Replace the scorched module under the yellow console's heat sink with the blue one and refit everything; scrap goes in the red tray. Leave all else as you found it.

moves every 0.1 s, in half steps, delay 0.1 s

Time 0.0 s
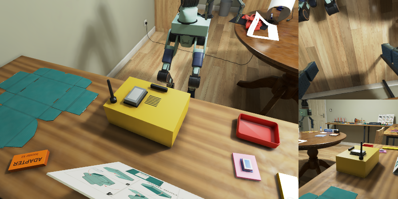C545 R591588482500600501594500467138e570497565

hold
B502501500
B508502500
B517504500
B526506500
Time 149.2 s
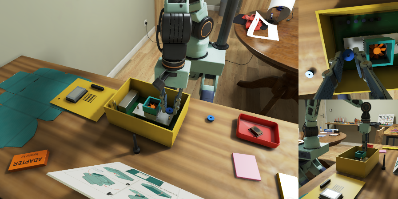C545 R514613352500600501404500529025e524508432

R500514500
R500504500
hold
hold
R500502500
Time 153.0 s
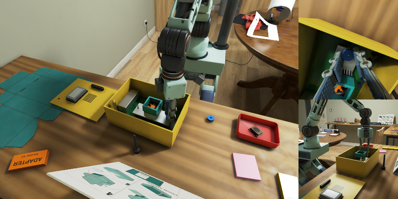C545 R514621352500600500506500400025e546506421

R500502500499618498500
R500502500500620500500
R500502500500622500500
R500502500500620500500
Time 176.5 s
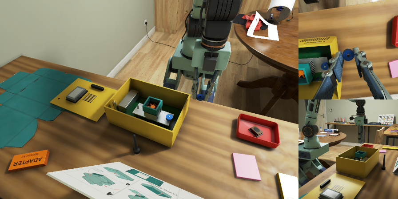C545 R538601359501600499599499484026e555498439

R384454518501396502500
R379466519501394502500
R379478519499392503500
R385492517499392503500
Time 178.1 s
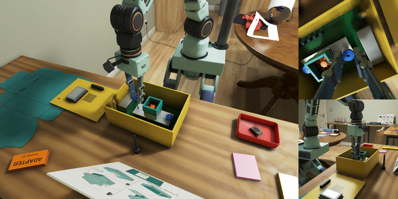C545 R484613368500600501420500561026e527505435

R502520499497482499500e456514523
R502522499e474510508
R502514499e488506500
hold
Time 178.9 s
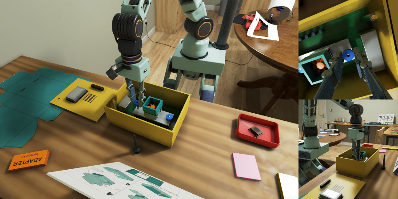C545 R484617367501600499414501552026e516509440

R498510501e486506504
hold
R502502499
hold
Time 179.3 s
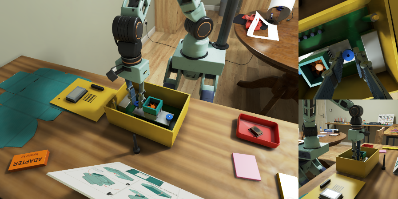C545 R484619367501600500414501552026e514510441

hold
R500508500
R500514500
R500518500
R500522500500508500500
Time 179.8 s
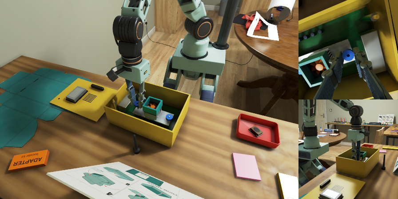C545 R484619367500600499414501552026e514510441

R500522500500550500500
R499502498500594500500
R499498498500616500500
R499498498500620500500
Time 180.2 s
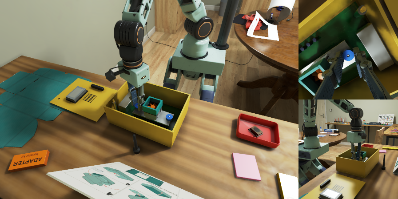C545 R484622367500600500438500578025e515510438

R499498498500622500500
R499498498500620500500
R499498498497620499500
R499498498497620499500
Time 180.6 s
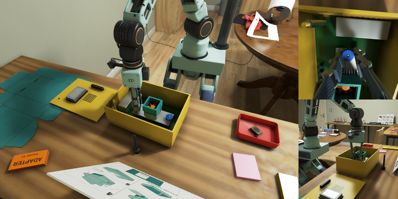C545 R484622367500600500522500597025e521508434

R499498498500618500500
R499498498500618500500
R500498500498618501500
R500498500498620501500
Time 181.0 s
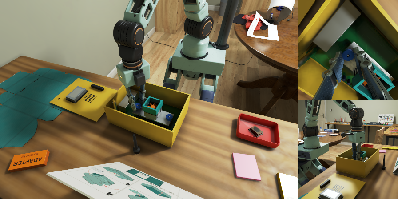C545 R484622367500600500590500543025e525507431

R500498500499618498500
R500498500499618498500
R500498500500620500500
R500498500499620498500
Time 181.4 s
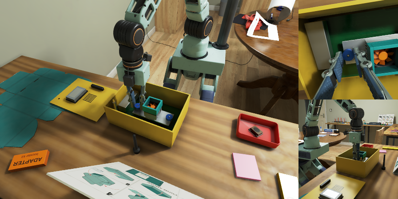C545 R484622367500600500590500457025e529507428

R500498500499618498500
R500500500499618498500
R500500500499620498500
R500500500497620499500
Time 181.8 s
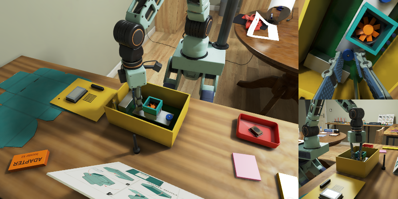C545 R484622367500600500522500402025e533507425

R502500499498620501500
R502500499500620500500
R500500500499618498500
R500500500499620498500e513502490
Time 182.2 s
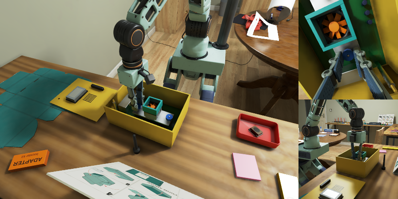C545 R484622367500600500438500422025e537507422

R500500500500618500500
R500500500500620500500
R500500500500620500500
R500500500500616500500
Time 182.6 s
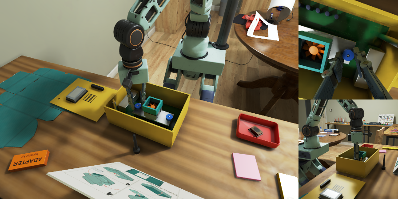C545 R484622367500600500400500500025e541508419

R500500500499594498500
R500502500499572498500
R500500500499540498500
hold
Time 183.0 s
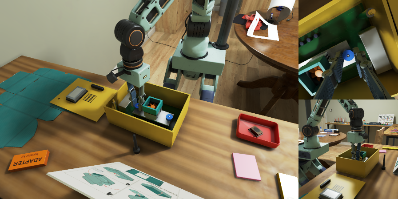C545 R484622367500600500421500562025e545509416

hold
R500500500502500499510
R500500500502500499507
hold
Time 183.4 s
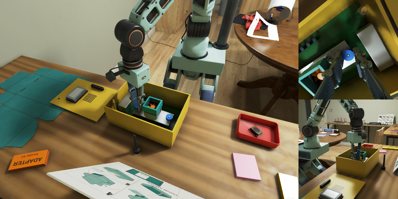C545 R484622367499600500429499571028e545510415

hold
R500500500497492499500
R499500498498450501500
R500498500500406500500
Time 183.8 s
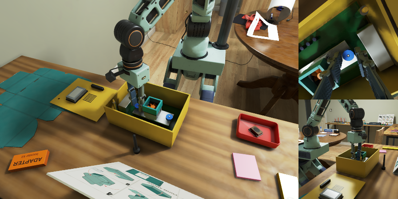C545 R484622367500600500428500569033e545510415

R500498500500384500500
R500498500500382500500
R500498500500380500500
R499500498501382502500
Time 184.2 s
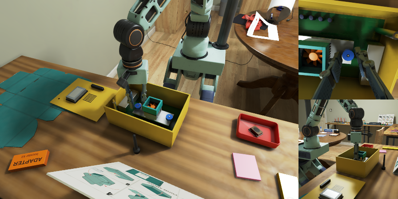C545 R484621367500600500400500497033e541508419

R500500500501378502500
R500500500500380500500
R500498500500380500500
R500498500500382500500
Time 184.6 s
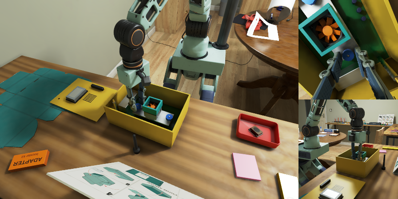C545 R484622367500600500432500427033e537507422

R500500500500380500500
R498502501500382500500
R500500500500382500500
R502500499500380500500
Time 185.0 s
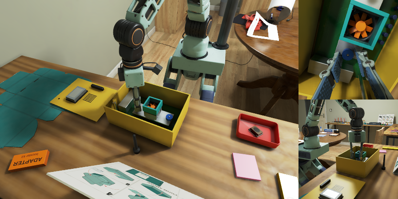C545 R484622367500600500525500403033e533507425

R500500500500382500500
R500500500501380502500
R500500500501380502500
R500500500500384500500
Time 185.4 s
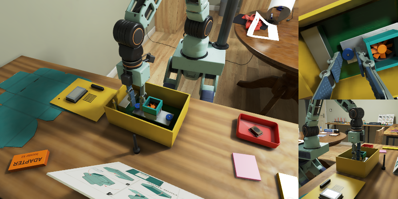C545 R484621367500600500592500460033e529507428

R498500501500382500500
R500500500500380500500
R500500500501378502500
R500500500501382502500
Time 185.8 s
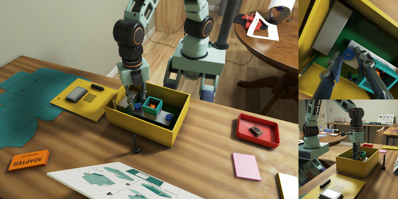C545 R484621367500600500588500547033e525507431

R500500500500382500500
R500500500500382500500
R500498500501382502500
R500500500501380502500
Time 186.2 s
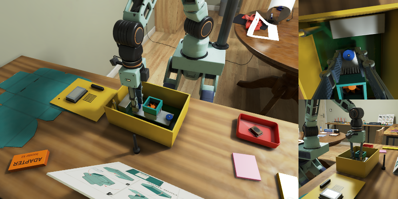C545 R484622367500600500531500595033e521508434

R500500500500382500500
R498500501500386500500
R500500500500402500500
R500500500500428500500
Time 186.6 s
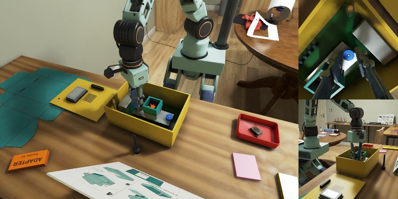C545 R484621367500600500436500577033e517509437

R500500500500460500500
R500500500
R502500499500498500500
R500500500
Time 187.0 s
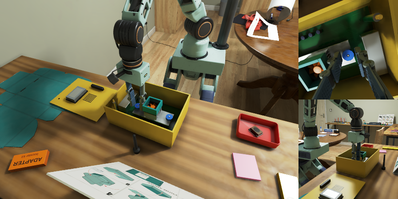C545 R484621367500600500414500551033e515510439

hold
R500500500500502500467
hold
hold
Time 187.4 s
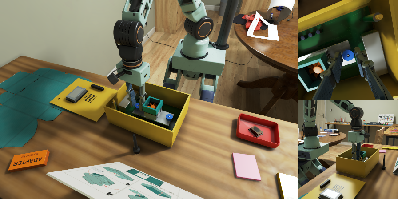C545 R484621367500600500414500551027e515510439

hold
hold
hold
R499500498500508500500
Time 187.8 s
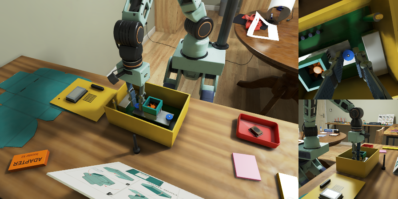C545 R484621367500600500414500551025e515510439

R500500500500548500500
R500500500500594500500
R500500500500614500500
R500500500499620498500
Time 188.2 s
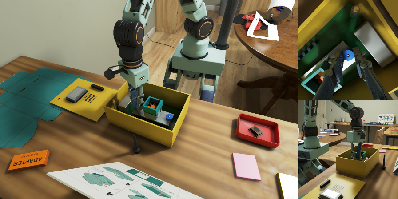C545 R484621367500600500438500578025e517509437

R500500500497620499500
R499500498498618501500
R499500498500620500500
R499500498497618499500
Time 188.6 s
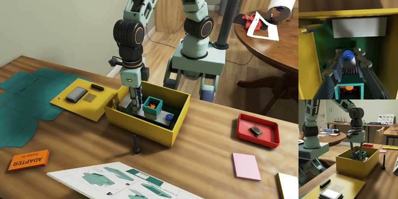C545 R484621367500600500533500594025e522508434

R501500497497620499500
R501500497500620500500
R501500497500618500500
R499500498500620500500
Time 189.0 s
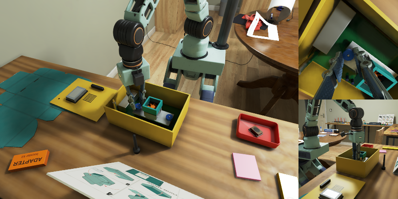C545 R484621367500600500594500533025e526507431

R499500498497620499500
R498502497497620499500
R498502497499618498500
R498502497499620498500
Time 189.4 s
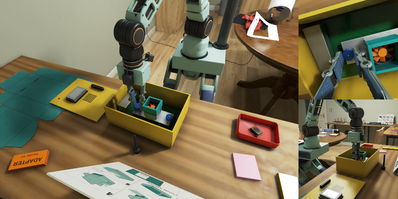C545 R484621367500600500590500457025e530507428

R498502497497622499500e511502491
R499502498498618501500
R497502499498620501500
R497502499497618499500
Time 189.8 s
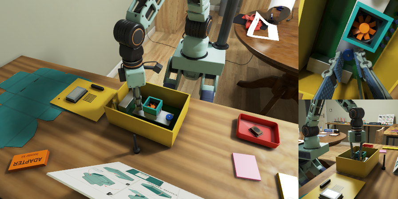C545 R484621367500600501522501402025e534507425

R497502499497618499500
R497502499498618501500
R497502499500620500500
R498502501500622500500
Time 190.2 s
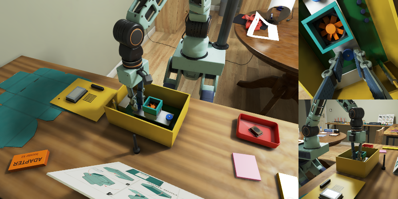C545 R484621367501600500429500429025e537508422

R498502501500618500500
R498502501500618500500
R500502500502620499500
R500504500502616499500
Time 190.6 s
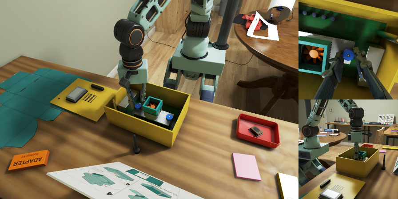C545 R484621367500600499401500511025e542508418

R500504500500598500500
R501504502500574500500
R500504500500540500500
hold
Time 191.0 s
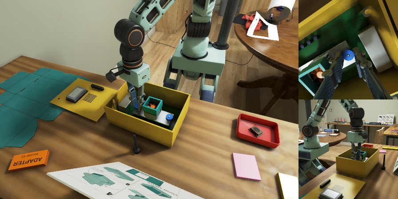C545 R484621367499600500427500569025e546510415

R500504500499502498500
hold
hold
R500500500500500500500
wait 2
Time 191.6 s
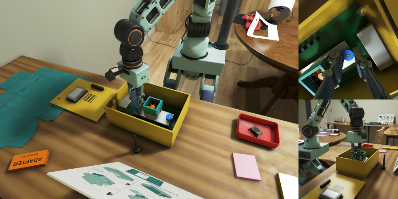C545 R484621367500600500430500571025e546510414

hold
R500500500500500500510
R500500500500500500507
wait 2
R500500500500496500500
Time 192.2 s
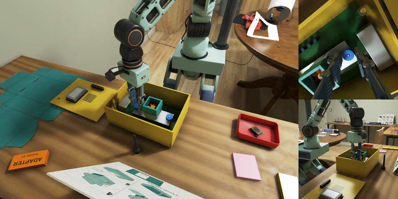C545 R484621367500600500430500571032e546510414

R500502500500458500500
R500502500500410500500
R500502500500386500500
R500500500500382500500
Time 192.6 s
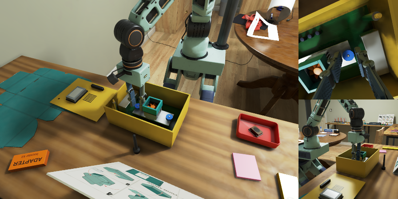C545 R484622367500600500416500554032e544509416

R500500500500380500500
R500498500500380500500
R500500500500382500500
R500500500500382500500
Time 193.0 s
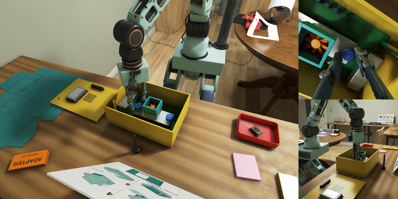C545 R484622367500600500409500458032e540508420

R500500500499378503500
R500498500498378501500
R500500500500382500500
R500500500501382502500
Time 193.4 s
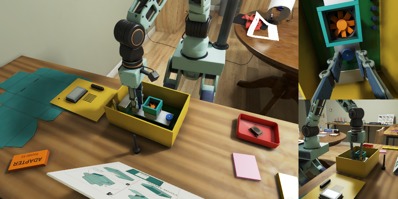C545 R484622367500600500477499403032e536507423

R500500500501380502500
R500500500500384500500
R500500500500380500500
R500500500501380502500
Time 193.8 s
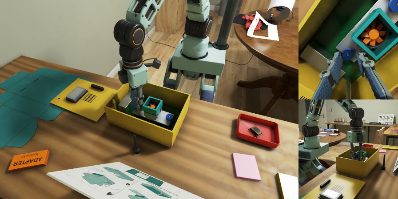C545 R484622367500600500552500414032e532507426

R500500500501380502500
R500500500500380500500
R500500500500382500500
R500500500501382502500
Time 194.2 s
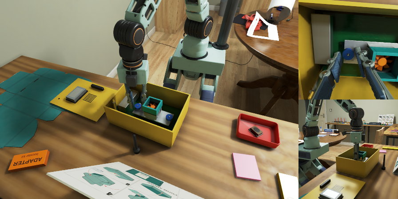C545 R484622367500600499600500498032e528507429

R500500500501380502500
R500500500501380502500
R500500500501380502500
R500500500500382500500
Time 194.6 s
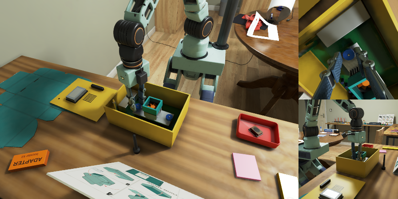C545 R484622367500600500564500577032e525507432

R500500500500382500500e472506519
R500500500501382502500
R500500500501380502500
R500500500500382500500
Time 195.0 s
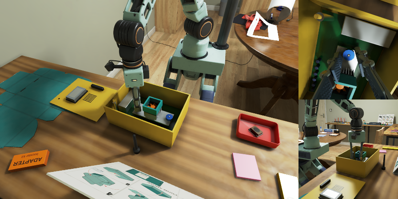C545 R484622367500600500491500600032e519508436

R498500501500400500500
R500500500500424500500
R500500500500454500500e483508510
R498500501500484500500
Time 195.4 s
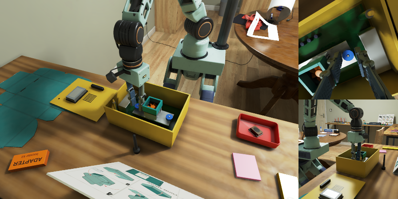C545 R484622367500600500422500562032e515510439

R500500500
hold
R500500500500500500468
hold
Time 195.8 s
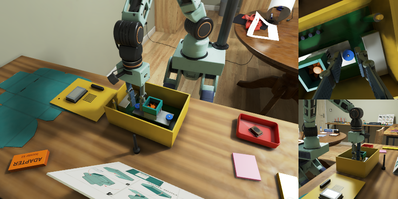C545 R484622367500600500414500551032e514510439

hold
hold
hold
hold
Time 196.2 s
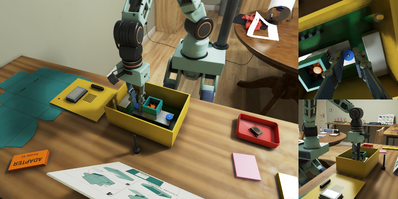C545 R484622367500600500414500551024e514510439

R500500500500504500500
R500500500500540500500
R500500500500584500500
R500500500500610500500
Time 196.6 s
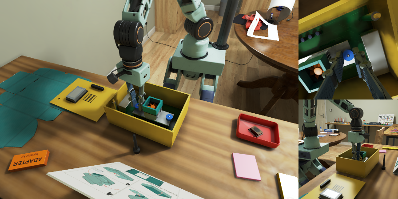C545 R484622367500600500421500561024e514510439

R500500500500614500500
R500500500499614498500
R502500499499614498500
R501500497499614498500
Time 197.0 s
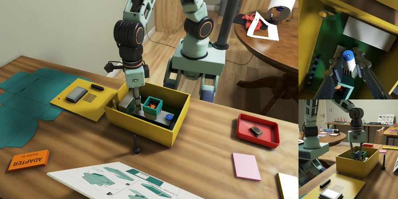C545 R484622367500600500492500600024e520508435

R501500497499614498500
R501500497499616498500
R501500497498614501500
R501500497498612501500
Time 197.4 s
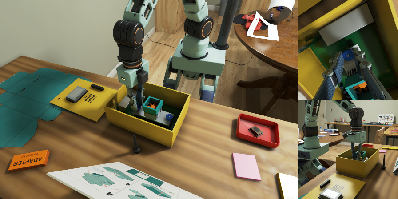C545 R484622368500600500571500570024e524508432

R500500496497616499500
R500500496497616499500
R500502496497614499500
R498502497497616499500
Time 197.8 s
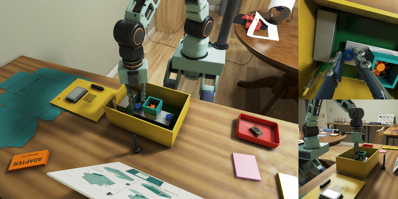C545 R484622368500600500600500492024e528507429

R498502497499616498500
R498502497499616498500
R498502497498616501500
R498502497498616501500
